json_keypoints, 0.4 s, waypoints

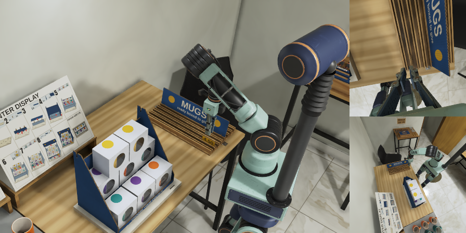R 296 -250 98, 0 0 -100, -16 -99 0, 13. Base. Camera -36 1201 1388, 25 -72 -64, -91 -40 9
{"arm": {"points": [296.0, -250.0, 218.4, 298.3, -233.8, 98.3, 292.8, -266.4, 98.4]}, "base": [0.0, 0.0, 0.000]}

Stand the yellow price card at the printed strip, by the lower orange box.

{"arm": {"points": [292.9, -269.8, 189.2, 297.2, -253.7, 69.2, 289.6, -285.9, 69.2]}, "base": [0.1, 0.0, 0.000]}
